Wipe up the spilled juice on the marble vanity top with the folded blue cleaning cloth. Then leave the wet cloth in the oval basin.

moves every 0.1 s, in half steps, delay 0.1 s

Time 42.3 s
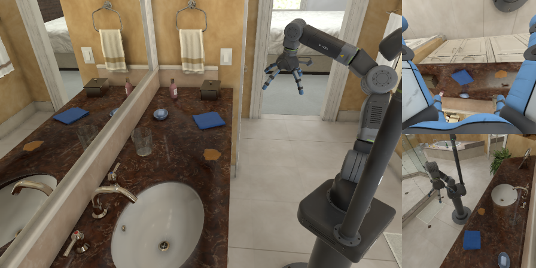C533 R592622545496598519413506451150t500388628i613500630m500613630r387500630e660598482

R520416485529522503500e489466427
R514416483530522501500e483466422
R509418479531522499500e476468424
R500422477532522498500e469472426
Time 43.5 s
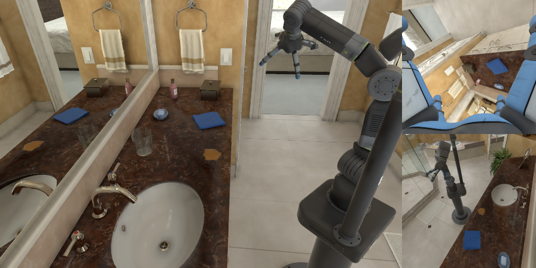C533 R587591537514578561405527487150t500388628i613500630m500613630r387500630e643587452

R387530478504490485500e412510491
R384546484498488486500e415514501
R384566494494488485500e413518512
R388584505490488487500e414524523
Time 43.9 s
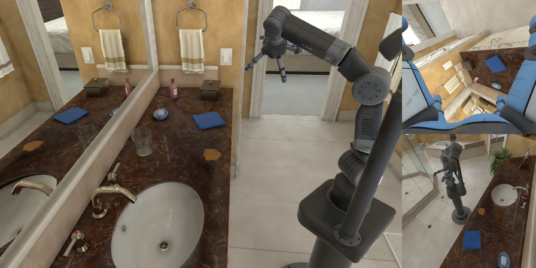C533 R568595533518574565408536484150t500388628i613500630m500613630r387500630e626589449

R395598513486488489500e421526534
R404608520482490491500e426530543
R415616526478490492500e433534551
R425622532474492494500e439536559
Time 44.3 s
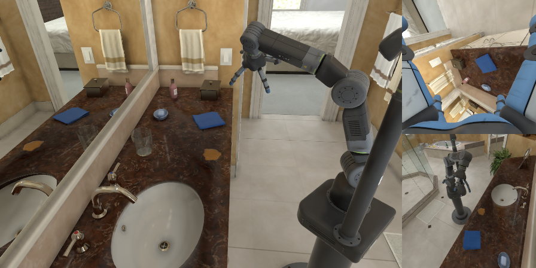C533 R553608534519577561411540477150t500388628i613500630m500613630r387500630e616592453

R436624535473492496500e450538565
R446626539470494499500e456540570
R457622537469496501500e467540573
R464618538468498505500e474540574
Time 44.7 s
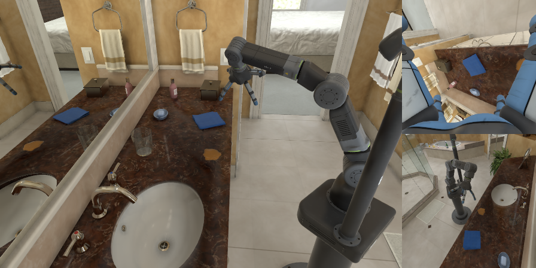C533 R541631540519585548414538467150t500388628i613500630m500613630r387500630e605600466

R473612537468498508500e482540573
R480604535467500509500e491540572
R486596533468500510500e498538570
R491588531470502512500e502538568
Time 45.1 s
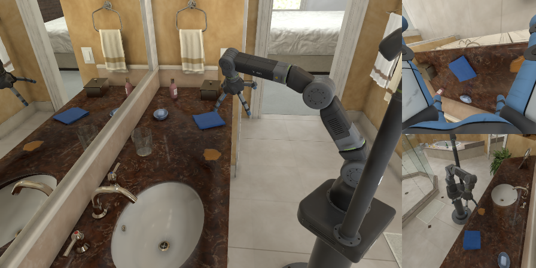C533 R536649545516593532413529460150t500388628i613500630m500613630r387500630e602606478

R493578531472502513500e505536563
R497568529473504514500e509534559
R500558526476504514500e513532554
R504550524477504512500e515528548
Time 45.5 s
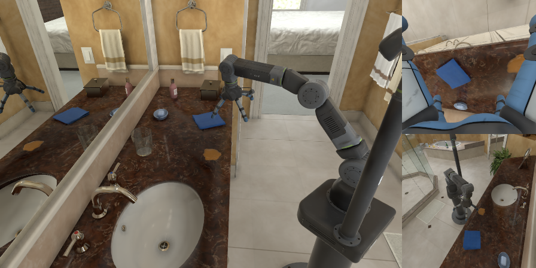C533 R535661549510598517411516458150t500388628i613500630m500613630r387500630e603612487

R504542521480504512500e515526543
R505536519483504512500e514522537
R503528515486504512500e513518531
R503522513488502508500
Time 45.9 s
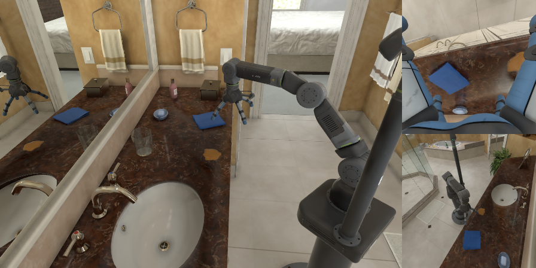C533 R535668552504600506409506458150t500388628i613500630m500613630r387500630e605616494

R502516510491502508500
R502512507493502505500
hold
R500502503
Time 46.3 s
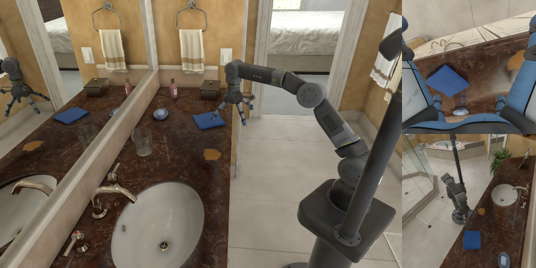C533 R536671553500600500409500459150t500388628i613500630m500613630r387500630e607617496

hold
hold
hold
R494514513500492500500t500504504i497500502m500497502r503500502e495520516
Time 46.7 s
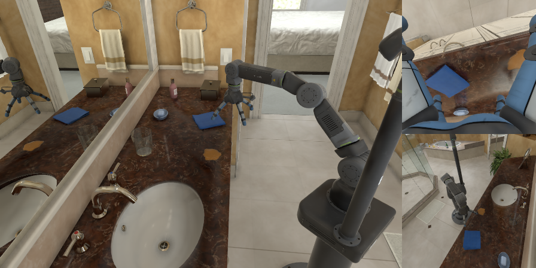C533 R536671554500600500408500460150t500388628i613500630m500613630r387500630e606617496

R489530530500486500500t500502503i498500502m500498502r502500502e486544530
R480554551500478500500t500505504i494500505m500494505r506500505e471578546
R472572560500474500500i496500502m500496502r504500502e457606547
R472582557500476500500t500503502i497500502m500497502r503500502e449614538
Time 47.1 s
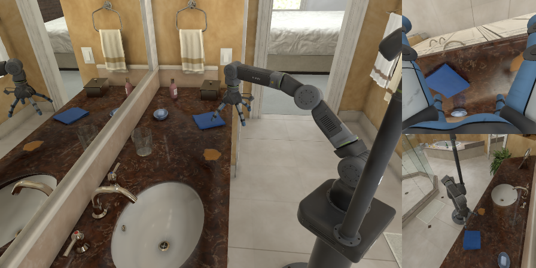C533 R534675557500600500411500454150t500391631i610500632m500610632r390500632e605623500

R475582550500482500500t500501501i501500498m500501498r499500498e447608524
R482566535i500500499m500500499r500500499
R488548521t500503502i495500503m500495503r505500503
R492528509t500499500i499500500m500499500r501500500
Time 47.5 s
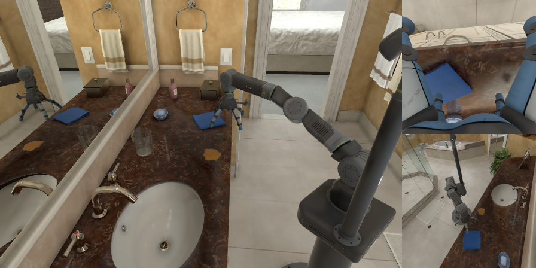C533 R530688566500600500417500444150t500394632i607500633m500607633r393500633e595642505

Rt500499500
R499504502
hold
Ri502500499m500502499r498500499
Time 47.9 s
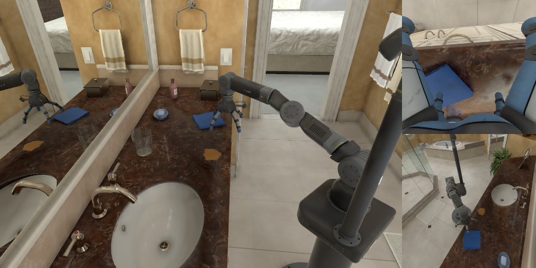C533 R529691567500600500417500444150t500393633i605500634m500605634r395500634e595643505

hold
hold
hold
hold
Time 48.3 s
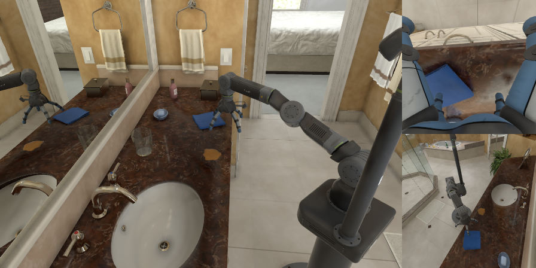C533 R529691567500600500417500444150t500393633i607500633m500607633r393500633e595643505

hold
hold
R495502496500506500500
R491506492500514500500
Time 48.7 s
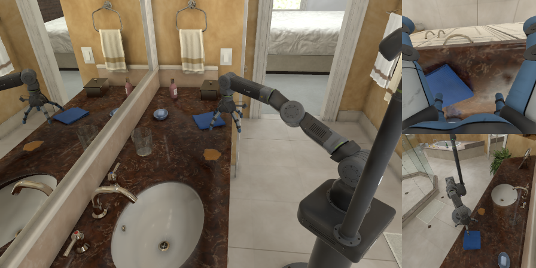C533 R529691567500600500417500444150t500393633i607500633m500607633r393500633e595643505

R486514486500522500500
R484522482500528500500
R487532484500524500500
R490536487
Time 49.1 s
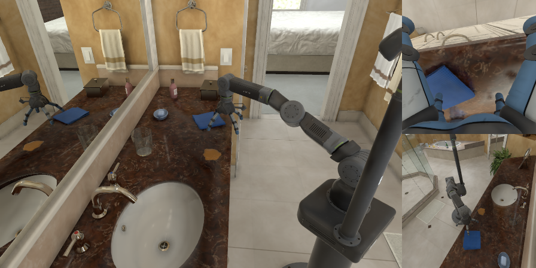C533 R527693565500600500411500454150t500393633i607500633m500607633r393500633e596642505

R495530481
R499516466
R501506444
R505504424
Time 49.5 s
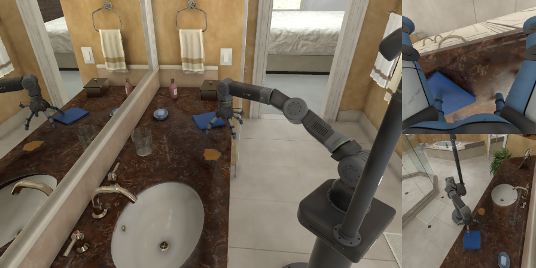C533 R526697561500600501409500458150t500393633i607500633m500607633r392500632e601636506

R506502410r501500501
R507502403r502500501
R508502401
R508502401
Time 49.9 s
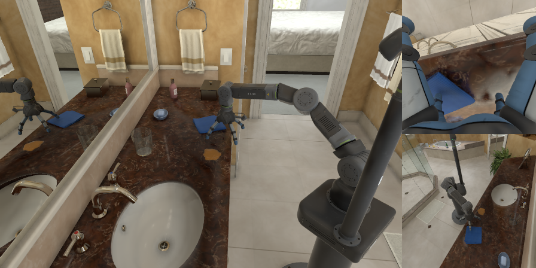C533 R527697547500600501409500458150t500393633i607500633m500607633r392500633e608624503

R508502401
R505502401
R505502401
R505502401r501501501
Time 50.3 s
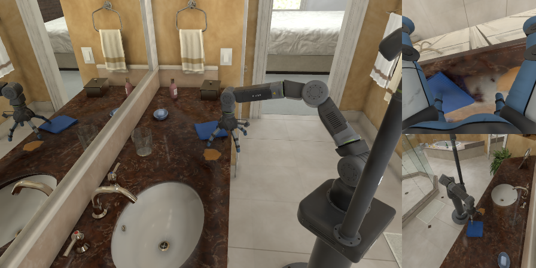C533 R528697532500600501409500458150t500393633i607500633m500607633r393500633e613616499

R505500401
R505500401
R507500403
R505500401
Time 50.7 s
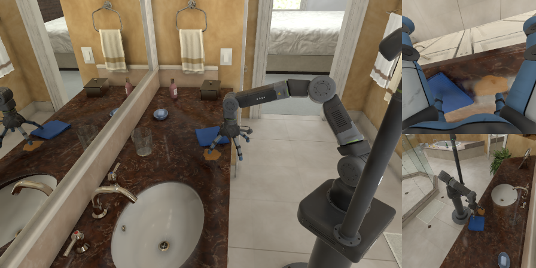C533 R529697516500600501409500458150t500393633i607500633m500607633r392500633e615609493

R505502401
R505502401r503500501
R505502404
R506500407
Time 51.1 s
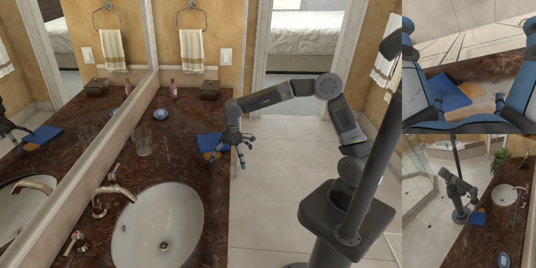C533 R530697500500600501409500458150t500393633i607500633m500607633r393500633e616604487

R506502420
R503498438r500499500
R496486466r499499500
R488470498
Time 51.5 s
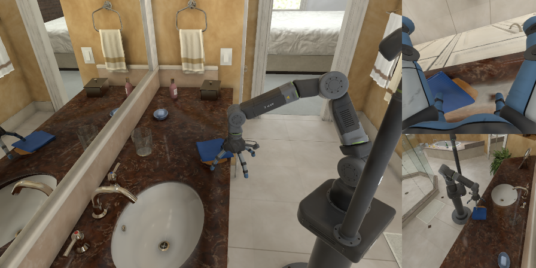C533 R531697488500600501409500458150t500393633i607500633m500607633r395500634e617601482

R474462533498502499500r499500500
R459464560498504499500r499500499
R448478581500506500500
R439488592500508500500
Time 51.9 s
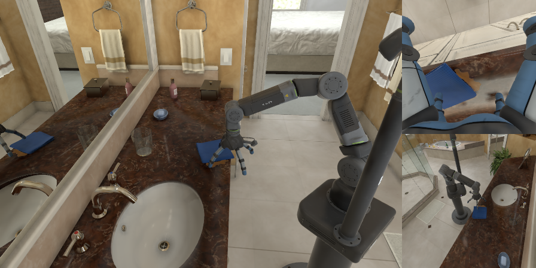C533 R527692493500600500409500459150t500393633i607500633m500607633r394500634e613605485

R437496598500510500500
R437500598500510500500
R442502592500508500500
R449502579502506501500
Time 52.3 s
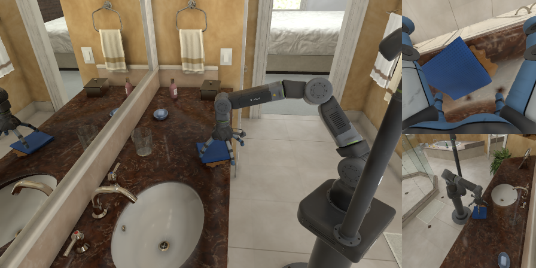C533 R517691508500600500407500464150t500393633i607500633m500607633r394500634e604615491

R461502561
R473500543502504501500
R486500524
hold
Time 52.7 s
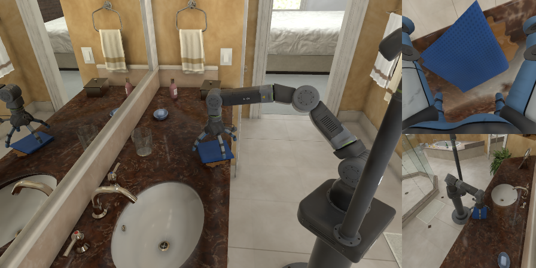C533 R510691517500600500406500466150t500393633i607500633m500607633r394500634e598621493

R497500503
hold
hold
hold
